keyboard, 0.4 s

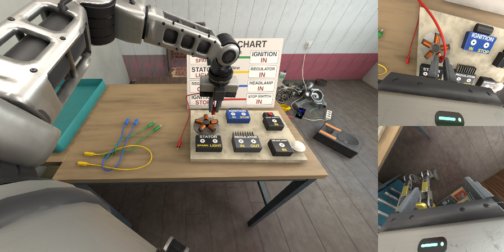R 422 150 -39, 0 100 0, 88 0 -48, 110. L 89 349 428, 0 99 12, 100 0 -3, 12. Base. Head 29 46. Camera 474, 0 72 70, 100 0 0

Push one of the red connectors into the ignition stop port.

L> d91 r2 w29 i23 q2 x12
